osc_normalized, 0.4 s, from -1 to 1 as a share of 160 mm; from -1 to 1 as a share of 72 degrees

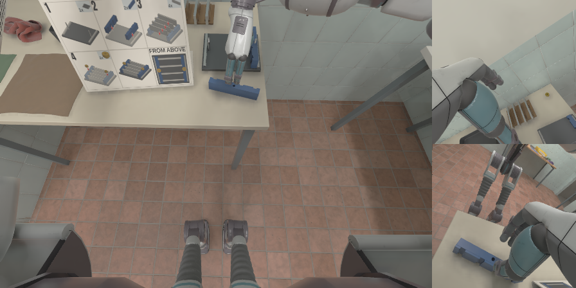R 614 -71 107, -1 0 -100, -96 29 1, 42, tips 21 26 153, 30 89 154, 6 89 154. L 864 0 588, 0 0 -100, -100 0 0, 119, tips 22 14 152, 30 -130 154, 6 -130 154. Base. Head 0 69. Camera 182 0 553, 36 0 -93, 0 -100 0

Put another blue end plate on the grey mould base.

[0.000, 0.000, -0.063, 0.000, 0.000, 0.000, 0.29, 0.000, 0.000, 0.000, 0.000, 0.000, 0.000, 0.000, 0.000, 0.000, 0.000, 0.000, 0.000, 0.000, 0.000, 0.000, -1.00, 0.000, 0.000, 0.000, 0.000, 0.000, 0.000, 0.000, 0.000, 0.000, 0.000, 0.000, 0.000, 0.000, 0.000]
